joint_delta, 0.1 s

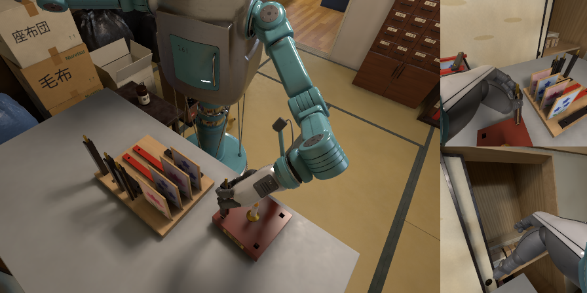R joints 96 57 -42 131 33 -104 113, 525 -292 480, 85 26 -45, 44 -83 36, 96, tips 15 -12 123, 21 106 124, 4 106 125. L joints 63 43 -14 66 85 -89 0, 592 337 192, -18 -59 -79, -96 28 1, 12, tips 15 -34 124, 24 -60 125, 7 -61 124. Torso joints 264. Base. Camera 868 434 690, -59 -26 -77, -43 90 3

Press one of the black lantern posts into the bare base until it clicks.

L493500501508498507507488t502477490i498512495m499511495
